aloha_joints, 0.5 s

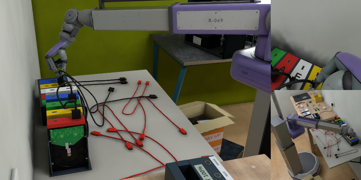R joints 58 84 286 35 -75 -40, 559 -585 125, -2 39 -92, 95 -28 -14, 0, tips 15 43 122, 17 56 121, 6 36 83, -8 29 70, -17 30 60. Torso joints 705. Base. Camera 971 518 604, -52 -74 -43, -82 57 2
[1.013, 1.458, 0.286, 0.607, -1.305, -0.694, 0.00, 0.015, 0.043, 0.122, 0.017, 0.056, 0.121, 0.006, 0.036, 0.083, -0.008, 0.029, 0.070, -0.017, 0.030, 0.060, 0.705, 0.000, 0.000, 0.000]

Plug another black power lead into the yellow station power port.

[1.008, 1.441, 0.291, 0.606, -1.289, -0.699, 0.00, 0.015, 0.049, 0.121, 0.017, 0.056, 0.121, 0.006, 0.034, 0.078, -0.008, 0.030, 0.069, -0.017, 0.031, 0.063, 0.704, 0.000, 0.000, 0.000]
